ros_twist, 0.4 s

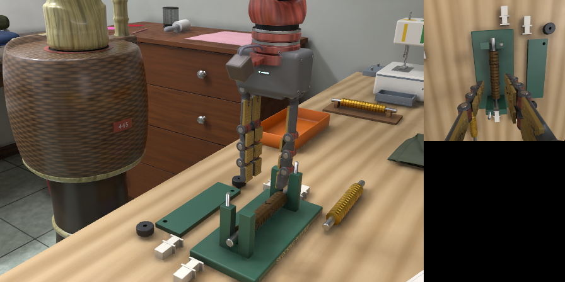R 757 -152 113, 0 0 -100, -100 -8 0, 40. Camera 1055 -620 383, -61 70 -38, 75 66 1

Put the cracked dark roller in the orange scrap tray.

twist: {linear: {x: -0.001, y: -0.002, z: -0.128}, angular: {x: 0.02, y: 0.01, z: 0.00}}
gripper: {position: 0.040}
